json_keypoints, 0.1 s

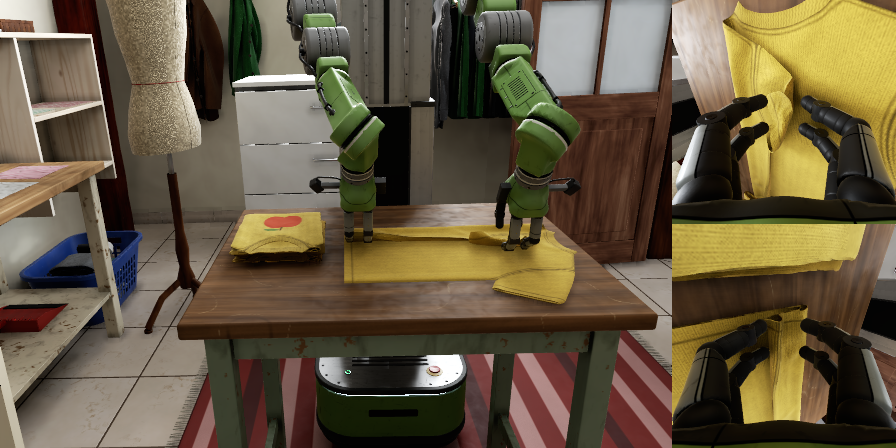R 435 -93 818, -50 0 -86, -86 0 50, 36, tips 18 -26 146, 18 26 146, -18 26 146, -18 -27 146. L 491 207 817, -50 0 -86, 86 1 -50, 36, tips 18 26 147, 18 -26 146, -18 -26 146, -18 27 146. Base. Camera 1450 -105 1182, -94 -3 -33, -2 100 -3
{"right": {"points": [495.1, -92.7, 921.3, 459.1, -92.7, 803.4, 410.5, -92.9, 831.6], "thumb": [18.4, -25.9, 146.5], "index": [18.4, 26.3, 146.3], "middle": [-18.4, 26.3, 146.4], "ring": [-18.4, -26.5, 146.4]}, "left": {"points": [551.4, 206.7, 921.0, 515.2, 207.2, 803.2, 466.8, 206.7, 831.4], "thumb": [18.4, 25.9, 146.7], "index": [18.4, -26.1, 146.3], "middle": [-18.4, -26.3, 146.5], "ring": [-18.4, 26.7, 146.3]}, "base": [0.0, 0.0, 0.000]}

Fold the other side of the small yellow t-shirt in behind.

{"right": {"points": [492.7, -92.5, 922.7, 459.2, -92.6, 804.1, 410.3, -92.8, 831.2], "thumb": [18.4, -25.7, 146.4], "index": [18.4, 25.8, 146.0], "middle": [-18.4, 25.8, 146.1], "ring": [-18.4, -26.9, 146.8]}, "left": {"points": [548.7, 206.7, 922.5, 515.6, 207.1, 803.7, 465.7, 206.7, 831.3], "thumb": [18.4, 27.4, 146.7], "index": [18.4, -27.5, 146.3], "middle": [-18.4, -26.8, 146.6], "ring": [-18.4, 27.0, 146.4]}, "base": [-0.1, 0.0, 0.000]}
